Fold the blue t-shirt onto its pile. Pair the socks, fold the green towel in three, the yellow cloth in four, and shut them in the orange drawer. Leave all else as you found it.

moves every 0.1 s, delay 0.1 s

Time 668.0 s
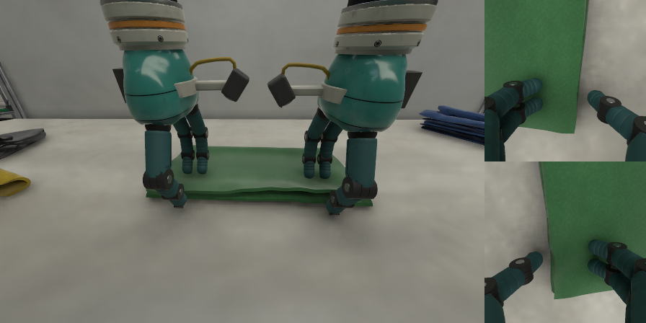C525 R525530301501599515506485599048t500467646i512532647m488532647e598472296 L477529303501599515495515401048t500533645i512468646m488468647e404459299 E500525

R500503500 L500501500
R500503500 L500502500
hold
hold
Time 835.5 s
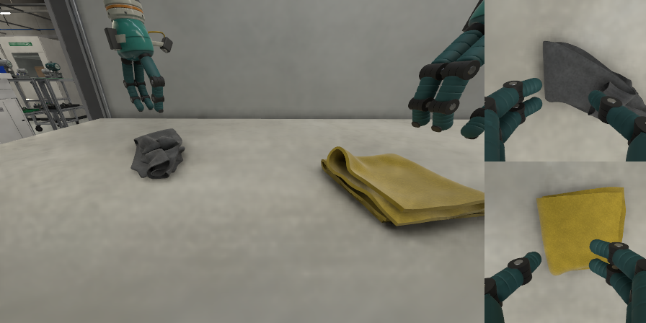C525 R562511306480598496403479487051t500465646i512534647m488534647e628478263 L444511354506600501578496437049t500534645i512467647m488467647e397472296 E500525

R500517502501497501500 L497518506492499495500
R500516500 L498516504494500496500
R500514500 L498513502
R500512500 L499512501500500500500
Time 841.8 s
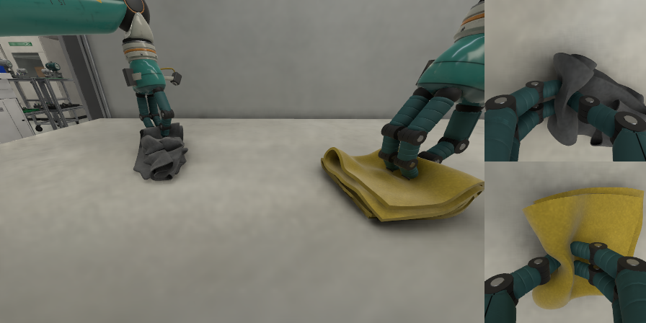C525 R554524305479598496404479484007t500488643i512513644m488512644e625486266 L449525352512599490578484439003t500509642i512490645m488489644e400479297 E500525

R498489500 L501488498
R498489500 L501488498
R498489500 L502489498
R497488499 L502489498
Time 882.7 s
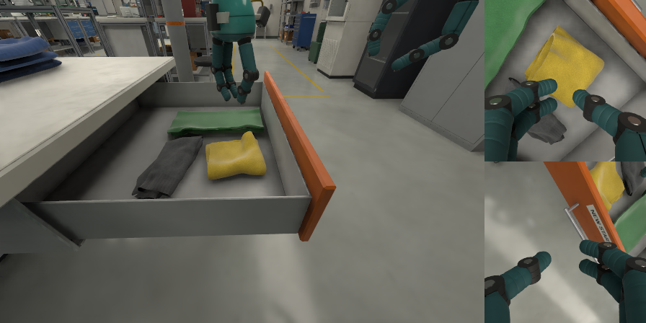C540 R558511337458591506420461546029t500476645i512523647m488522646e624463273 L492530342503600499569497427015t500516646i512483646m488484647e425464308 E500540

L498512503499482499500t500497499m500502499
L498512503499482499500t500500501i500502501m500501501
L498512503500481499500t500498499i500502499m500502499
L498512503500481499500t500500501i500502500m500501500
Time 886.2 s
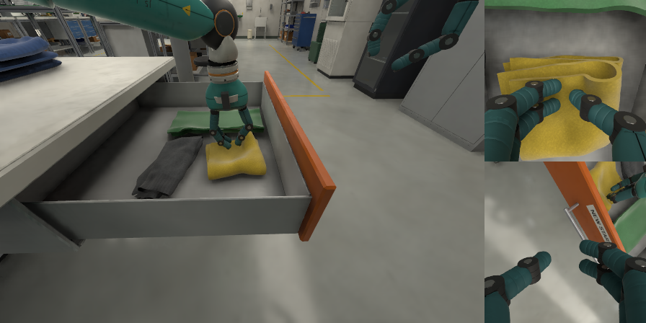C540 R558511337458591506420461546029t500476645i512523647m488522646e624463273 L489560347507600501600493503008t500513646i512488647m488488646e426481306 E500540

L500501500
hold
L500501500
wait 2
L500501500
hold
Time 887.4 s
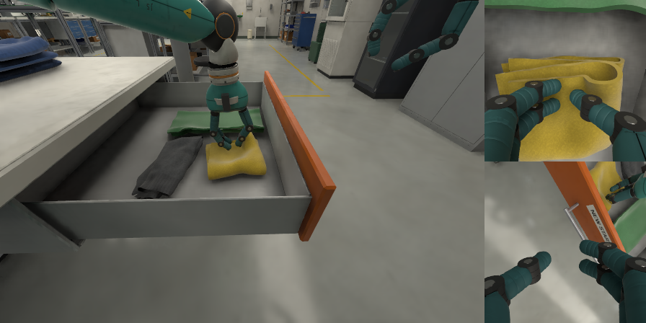C540 R558511337458591506420461546029t500476645i512523647m488522646e625463273 L490561347507600501600493503010t500514646i512487647m488487646e427482306 E500540

L503501500
L503500500t500504500i500495500m500495500
L503500500
L502501500t500505500i500495500m500495500
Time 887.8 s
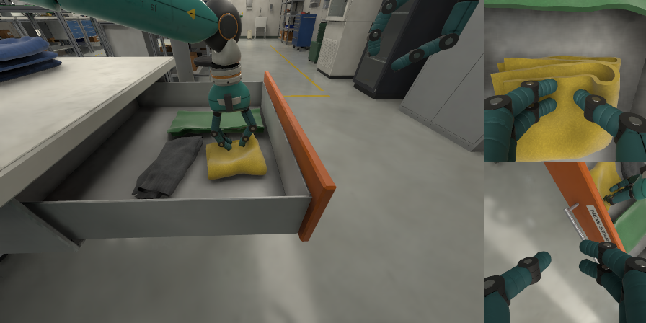C540 R558511337458591506420461546029t500476645i512523647m488522646e624463273 L491561347507600501600493503019t500518646i512483646m488482646e428482306 E500540

L502501500
L502500500t500505500i500495500m500496500
L503500500
L503501500t500505500i500494500m500495500
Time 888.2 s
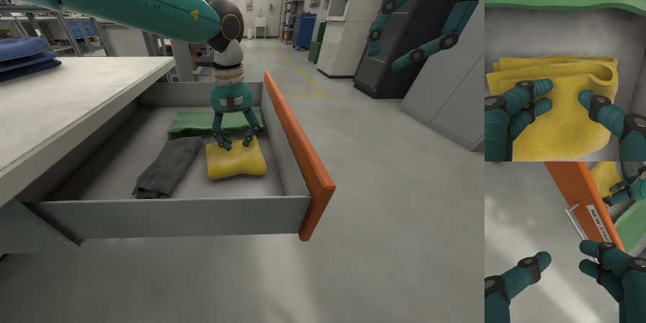C540 R558511337458591506420461546029t500476645i512523647m488522646e624463273 L492561347507600501600493503029t500524646i512478646m488478646e429482306 E500540

L503501500i500494500
L503500500t500505500i500492500m500494500
L502500500t500503500i500493500
L502501500t500504500i500492500m500493500
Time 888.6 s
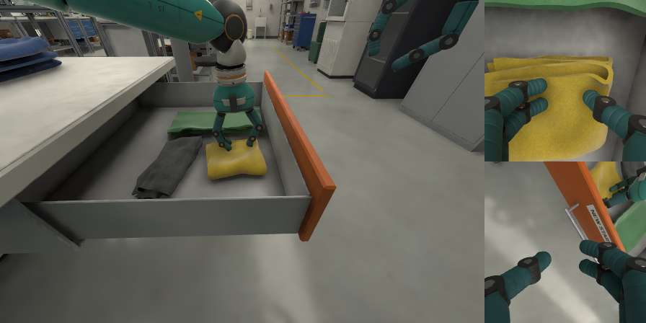C540 R558511337458591506420461546029t500476645i512523647m488522646e624463273 L493561347507600501600493503039t500528646i512472646m488473646e430482306 E500540

L503501500
Lt500505500i500492500m500492500
L502500501t500505500
L502501501t500507500i500493501m500492501
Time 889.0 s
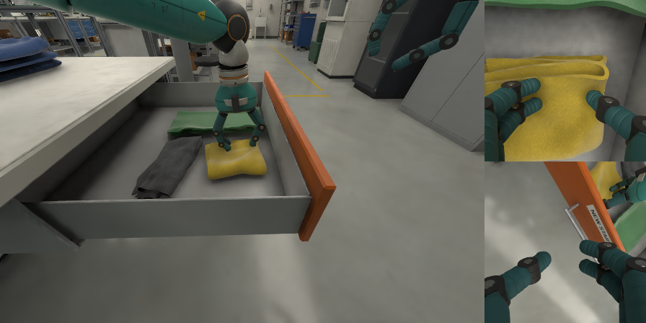C540 R558511337458591506420461546029t500476645i512523647m488522646e624463273 L494561347507600501600493503049t500532646i512465646m488466646e431482306 E500540

L503501500t500506500
L503501499t500508500i500494500m500493500
L503500500t500504500
L502501500t500503500i500494500m500494500
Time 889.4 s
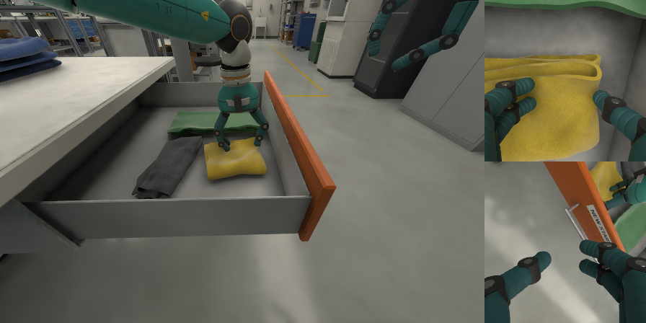C540 R558511337458591506420461546029t500476645i512523647m488522646e624463273 L496561347507600501600493503063t500540645i512459647m488460647e432483306 E500540

L502501500i500496500
L502501500i500498500m500497500
Lt500497500i500502500m500502500
Lt500491499i500508500m500507500
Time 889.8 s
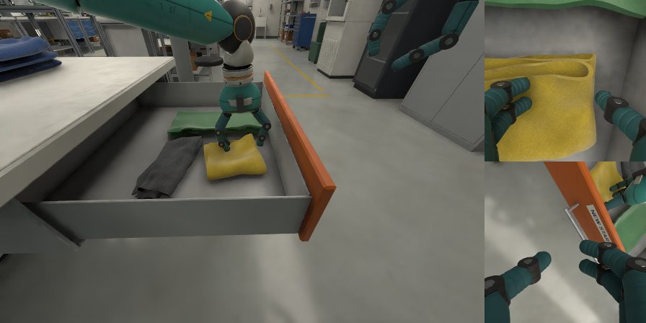C540 R558511337458591506420461546029t500476645i512523647m488522646e624463273 L497562347507600501600493503069t500541645i512455646m488456647e434483306 E500540

Lt500501500i500503500m500503500
Lt500496500i500504500m500503500
Lt500492499i500507500m500507500
hold
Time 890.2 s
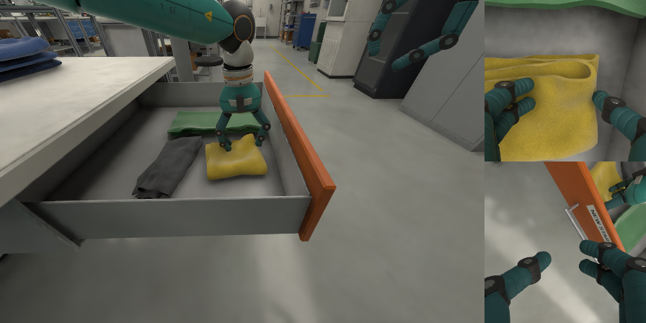C540 R558511337458591506420461546029t500476645i512523647m488522646e624463273 L497562347507600501600493503056t500534645i512461646m488461647e434483306 E500540

Li500505500
Lt500497500i500504500m500504500
hold
hold
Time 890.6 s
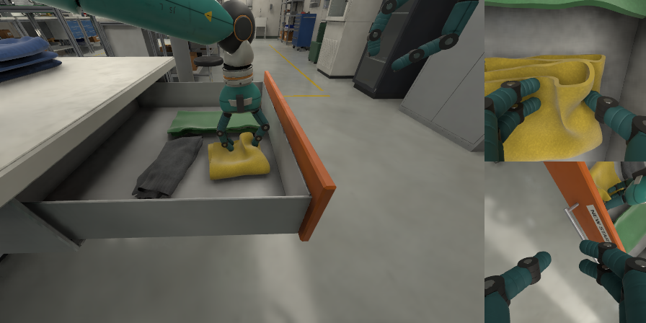C540 R558511337458591506420461546029t500476645i512523647m488522646e624463273 L497562347507600501600493503045t500528644i512466646m488467647e434483306 E500540

Lt500500501
L500499500
L500495500
L499490500
L499487500t500504500i500498500m500499500
L499486500499499500500t500509500i500495500m500495500
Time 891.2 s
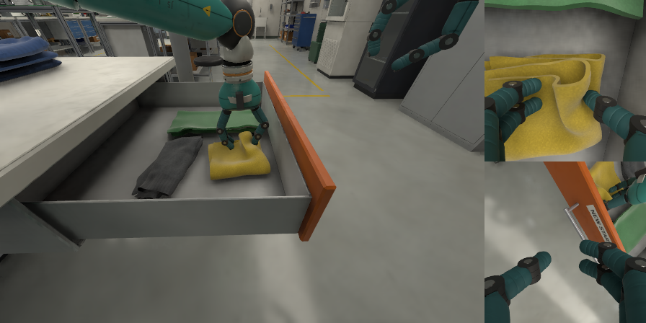C540 R558511337458591506420461546029t500476645i512523647m488522646e624463273 L496559347507600501600493503044t500528645i512467646m488467647e433481306 E500540

L499485500t500512500i500493500m500492500
L498484500t500506500i500498500m500497500
L498484501t500506500i500496500m500496500
L498483500m500497500
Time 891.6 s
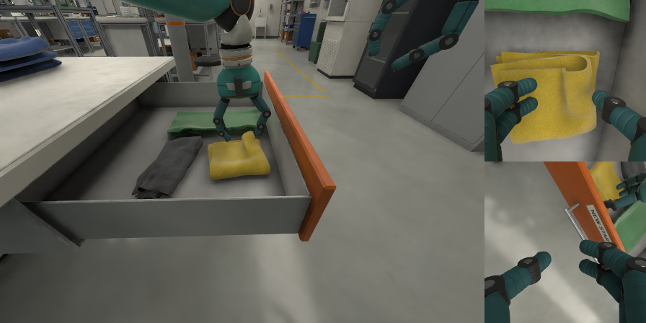C540 R558511337458591506420461546029t500476645i512523647m488522646e624463273 L496553347507600500600493504059t500538645i512462646m488462647e431478307 E500540

L497482500500501501500
L496481501500501502500
L496480500500501502500
L496479501500501502500
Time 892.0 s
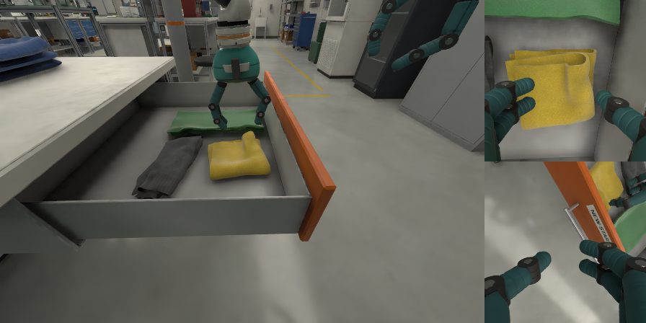C540 R558511337458591506420461546029t500476645i512523647m488522646e624463273 L494544347505600500600495503065t500542645i512460646m488459647e429472308 E500540

L494478501499501503500
L494477501499501503500
L493475502500501502500
L493477501500501502500
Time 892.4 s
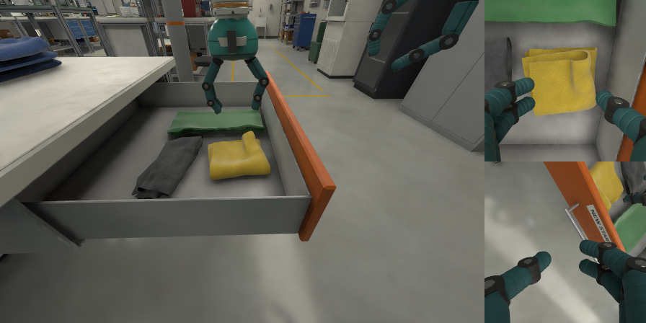C540 R558511337458591506420461546029t500476645i512523647m488522646e624463273 L492535347502600500600498502065t500542645i512460646m488459647e428468309 E500540

L496487500
hold
L500500501
hold
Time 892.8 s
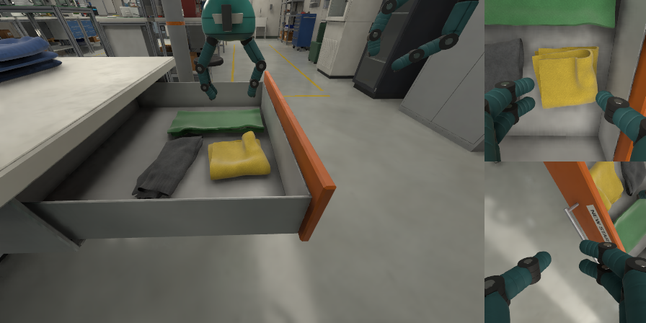C540 R558511337458591506420461546029t500476645i512523647m488522646e624463273 L490529347501600500600499501065t500542645i512460646m488459647e427464309 E500540

R499501501500501501500i500498499 L499497499500501500500i500499500
R498506504497504503500t500504499i500496499m500498500 L493487494500503500500
R498510507495507505500t500502500i500498500 L486477489500505500500t500501500m500499500
R497512507494509506500t500505499i500496499m500497499 L483474487500506500500i500499500
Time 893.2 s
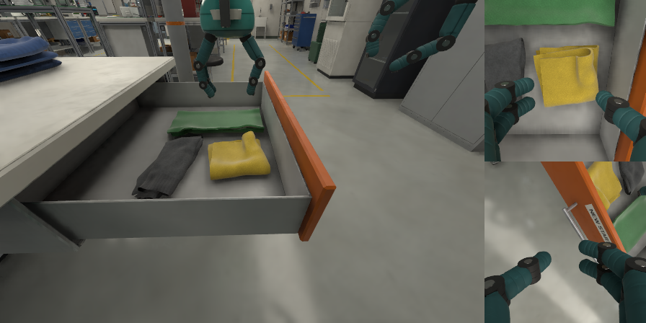C540 R558513339456590505424460550026t500478645i512521646m488522646e624465274 L488525346500600500600500498066t500542645i512459646m488459647e422461308 E500540

R496512507494510507500t500501500i500499500m500498500 L483475487500506500500t500501500
R496512507494509507500t500504499i500496499m500497499 L483475487500506500500i500499500m500499500
R496512507494509507500t500501501i500499501m500498501 L483476486500506500500t500501500i500499500
R495512506494509506500t500503500i500498500m500498500 L482478486500506501500m500499500
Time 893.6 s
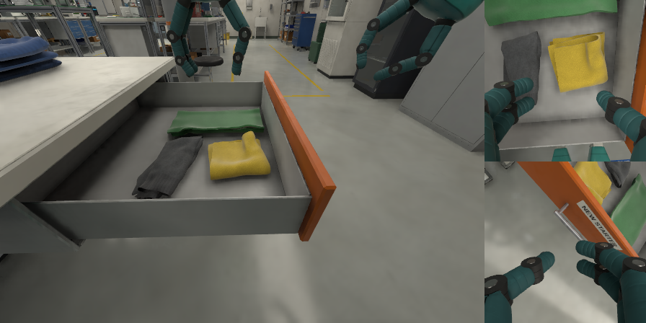C540 R556517341448586503434458563021t500480645i512519646m488519646e623469275 L481515340501600501599499490067t500543645i512459646m488459647e415457306 E500540

R494512506493510506500t500508497i500494498m500494498 L482479486499506501500t500501500i500499500m500499500
R494512506493510506500t500502500i500498500m500499500 L481481486499506500500
R495511505494509506500t500504499i500496499m500496499 L481483485500506500500t500501500i500498500m500498500
R494511505494508506500t500498501i500501501m500502501 L479483484500505501500t500501500
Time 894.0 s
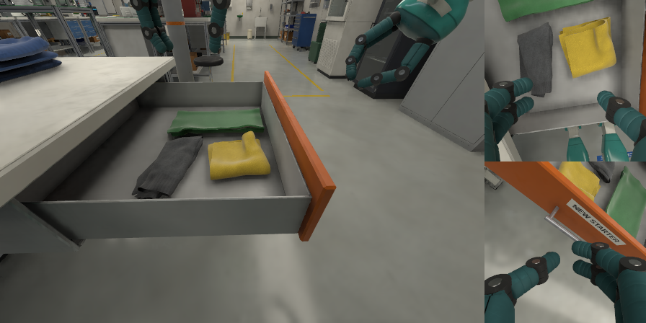C540 R554522344441581503449460576011t500486643i512515645m488515645e621474276 L473506334500600500598500480069t500544645i512458646m488458647e406452303 E500540

R494512505493507505500t500503500i500498500m500498500 L478483483500504501500t500502500
R492512505492506505500t500499501i500501501m500501501 L477484482501504500500
R492511505492506504500t500503500i500498500m500498500 L475485481501505500500i500499500m500499500
R491512504492507504500t500499500i500500501m500501500 L473485479501504500500t500501500e474486479
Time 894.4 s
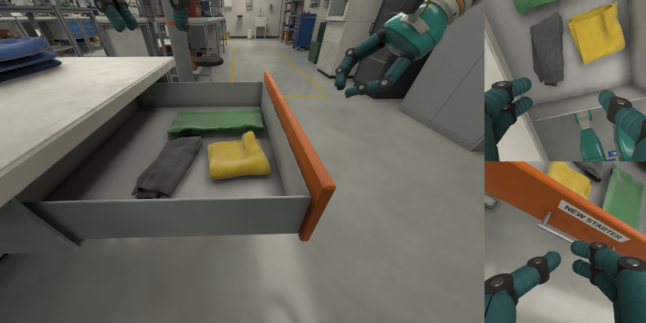C540 R551527346434576501461465585010t500487644i512514646m488515646e618478278 L464498326500600502596501473072t500545645i512456646m488456647e396447297 E500540

R491512504492507505500t500503499i500497499m500497499 L473485479501504501500t500501500i500498500m500498500
R492512504492506505500t500499501i500499500m500500501 L472485479501504501500t500501500
R491511505492506505500t500502500i500498499m500498500 L473485479501504500500t500502500i500498500m500498500
R490511504492506504500t500499501i500500501m500501501e491507506 L473487480501504500500
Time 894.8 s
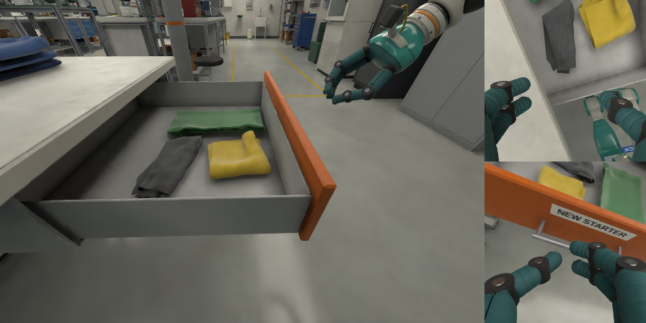C540 R547532348429570498472474592008t500488644i512512646m488514646e615483281 L452491317499600504594502467074t500546645i512455646m488455647e384442287 E500540

R490511503492507504500t500503499i500497499m500498499e492506505 L474488480501505501500
R490511504492507505500t500498501i500501501m500501501 L476489481501505501500i500499500m500499500
R490512503492506505500t500502500i500499500m500498500 L478491483501504500500t500501500i500498500m500499500
R490511502492506504500t500499501i500501501m500498501 L480493484500504500500
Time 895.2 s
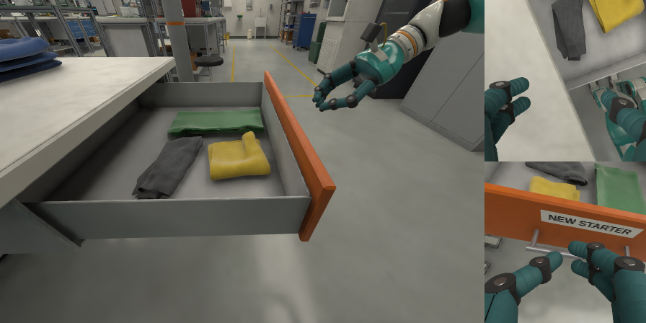C540 R542538350423564497484486598007t500488645i512512646m488514646e610489283 L440486307500600507592503460077t500547645i512454646m488454647e372438270 E500540

R490509502492507504500t500503499i500498499m500498499 L483494486500504501500t500502500m500498500
R490509502492507505500t500499500i500501500m500501500 L487495489501504501500t500501500
R490509501493506504500t500503499i500497499m500497499 L490497491501504500500
R489509501496503502500t500506497i500495498m500495498 L492499493
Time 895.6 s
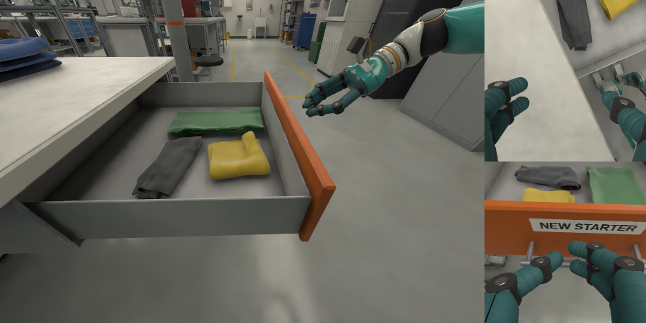C540 R537542351419558497494497600006t500489645i512511646m488512646e606493284 L433484301500600508589504455079t500549645i512453646m488452647e368436261 E500540

R489508501499501501500t500499501i500499501m500498501 L494500494
R489507501t500501500i500499500m500499500 L495500495
R490507500t500496502i500503501m500503501 L496500496
R489506500t500498501i500501500m500500501 L497500497
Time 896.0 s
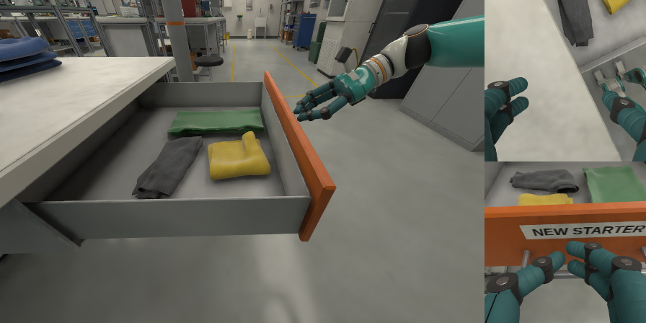C540 R533545352418557497496499600001t500491644i512509646m488510646e604495285 L430483299500600509588504453079t500549645i512453646m488452647e366436258 E500540

R490505500i500501501m500500501 L498500498
R494503500
R498501500
hold
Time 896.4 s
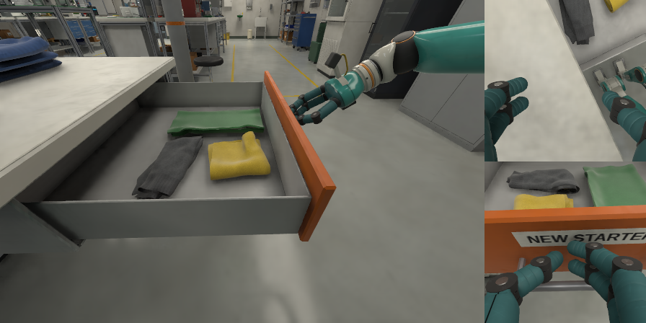C540 R529547352418557497496499600004t500489645i512510646m488510647e602496285 L429483298500600509588504454079t500549645i512453646m488452647e366435256 E500540

hold
R499500500
R498500499
R496500499
R494500499
R492500499499500499500
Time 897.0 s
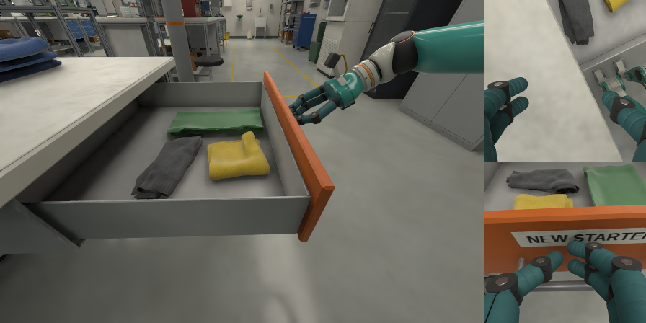C540 R529547352418557497496499600003t500489645i512510646m488510647e602496285 L429483298500600508588504454079t500549645i512453646m488452647e366435256 E500540

R492500499
R491501499
R491501499
R489500499
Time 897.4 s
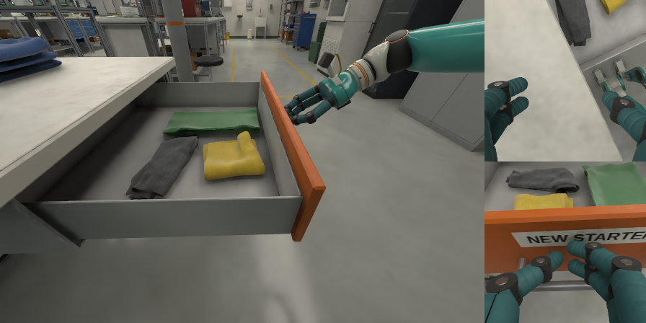C540 R526547351418558497497500600003t500489645i512510646m488510647e601497286 L429483298500600508588504454079t500549645i512453646m488452647e366435256 E500540

R487500499
R484500499e495499505
R481500499
R478500499
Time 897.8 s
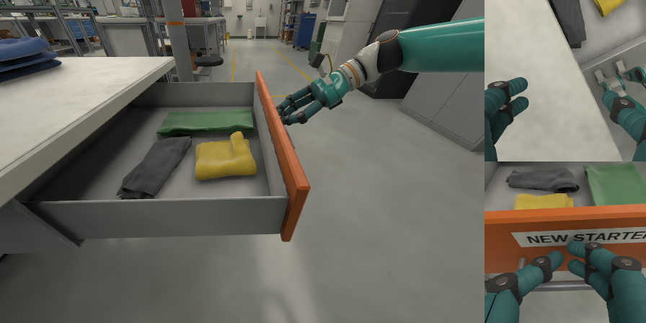C540 R521547351418558497497500600003t500489645i512510646m488510647e599496287 L430483298500600508588504453079t500549645i512453646m488452647e366435256 E500540

R476500498
R474500498
R473500498
R472500498
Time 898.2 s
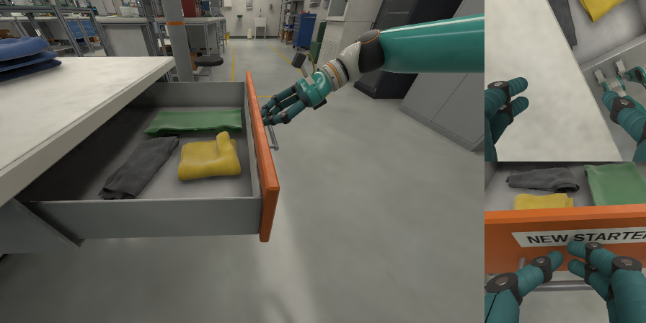C540 R511547351418558497497500600003t500489645i512510646m488510647e595497290 L429483298500600508588504454079t500549645i512453646m488452647e366435256 E500540

R471500498
R470500498i500500501
R470500498e484499508
R470500498e484498509
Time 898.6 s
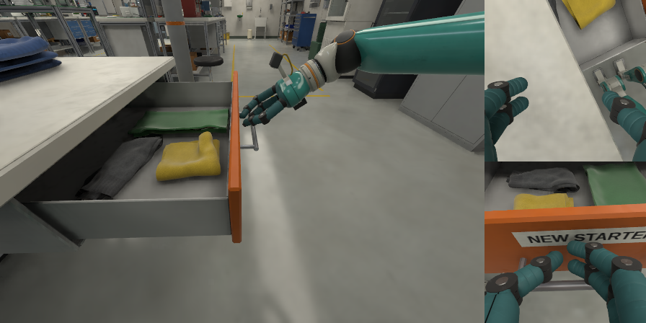C540 R499547350418558497497501600004t500489645i512510647m488510647e589499292 L429483298500600508588504454079t500549645i512453646m488452647e366435256 E500540

R471500498
R472500498
R474500499
R475500499
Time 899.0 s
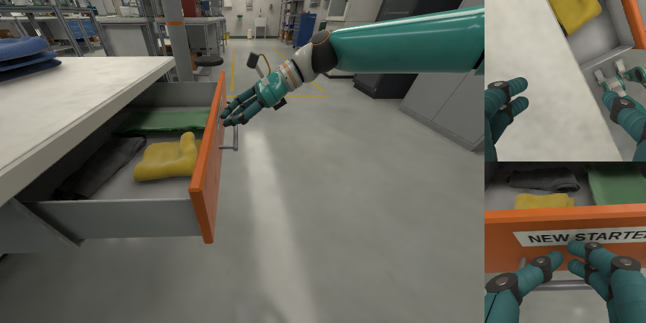C540 R488547350418558497496501600004t500489645i512510647m488510647e583498295 L429483298500600508588504454079t500549645i512453646m488452647e366435256 E500540

R475500498501500500500
R474500498
R473500498
R473500499i500501500
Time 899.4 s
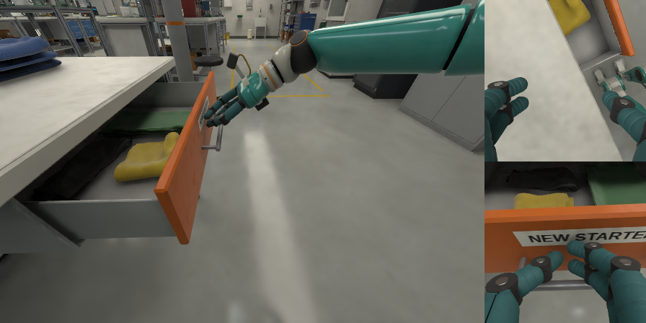C540 R478547350418558497497500600003t500489645i512510647m488510647e576499297 L429483298500600508588504454079t500549645i512453646m488452647e366435256 E500540

R473500499
R474500498i500501500
R474499498e480496505
R475499498
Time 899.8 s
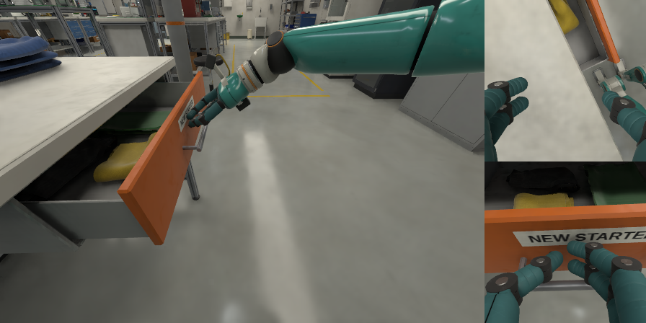C540 R467547349418558497497500600004t500489645i512510647m488510647e567499299 L429483298500600508588504454079t500549645i512453646m488452647e366435256 E500540

R476499498
R478500499
R479500499
R482500499
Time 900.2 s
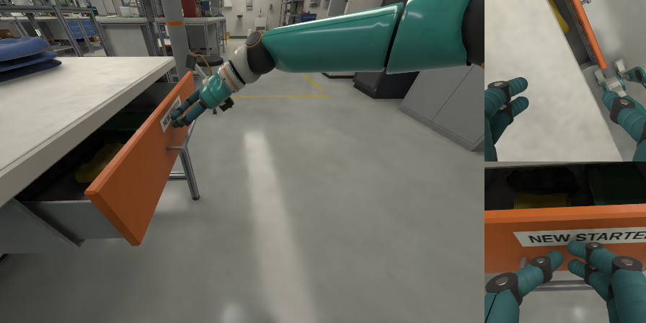C540 R458547349418558497497501600004t500489645i512510646m488510647e559498300 L429483298500600508588504454079t500549645i512453646m488452647e366435256 E500540

R484500499
R485500499
R486499499
R488499499
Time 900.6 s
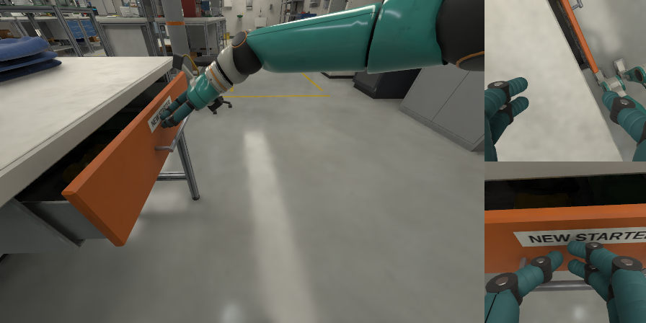C540 R452547349418557497497501600004t500489645i512510647m488510647e553498300 L429483298500600508588504454079t500549645i512453646m488452647e366435256 E500540

R489500499
R490500499i500499500
R491499499501499500500
R492499499
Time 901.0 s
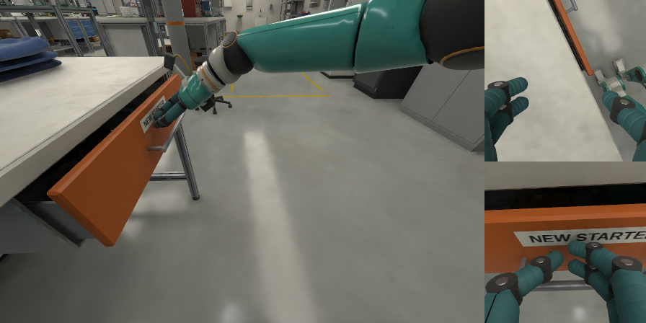C540 R448547348418558497496500600004t500489645i512510647m488510647e548498300 L429483298500600508588504454079t500549645i512453646m488452647e366435256 E500540

R493499499
hold
R497500500
R498500500
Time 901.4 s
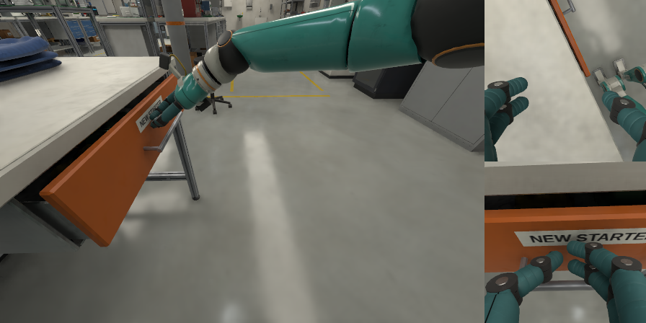C540 R446547348418558497496500600003t500489645i512510646m488510647e546497300 L429483298500600508588504454079t500549645i512453646m488452647e366435256 E500540

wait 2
R497500499
R495500499i500501501
R494500499
R495500499
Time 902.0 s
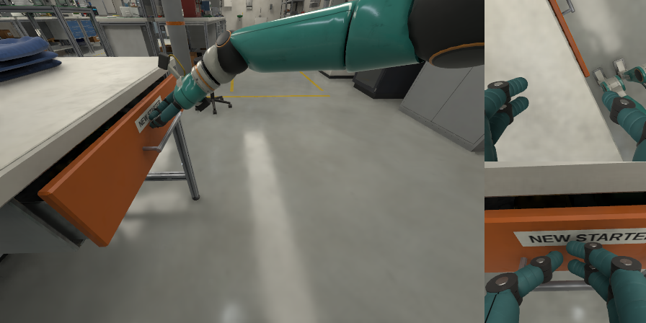C540 R445547348418558497496500600003t500489645i512509646m488510647e545497300 L429483298500600508588504454079t500549645i512453646m488452647e366435256 E500540

R495500499
R495500499
R495500499
R495500499
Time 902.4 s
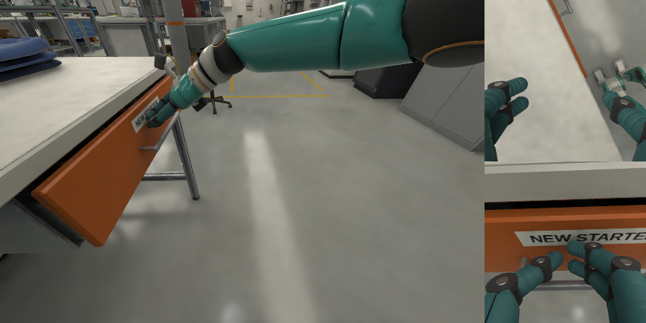C540 R444547348418557497496500600003t500489645i512510647m488510647e544497300 L429483298500600508588504454079t500549645i512453646m488452647e366435256 E500540

R494500499
R494499499
R494499499
R495500500i500501500
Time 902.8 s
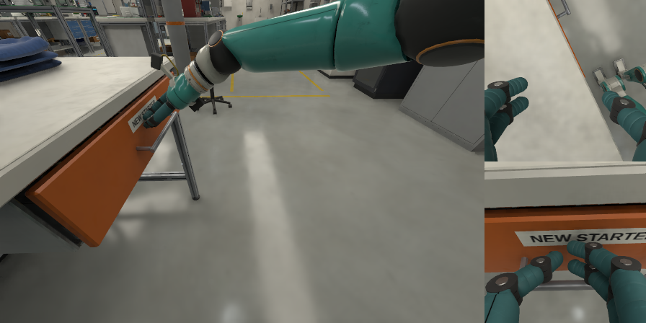C540 R442547348418557497496500600004t500489645i512510647m488510647e542497299 L429483298500600508588504454079t500549645i512453646m488452647e366435256 E500540

R495500500
R495499499
R494499499
R494499500
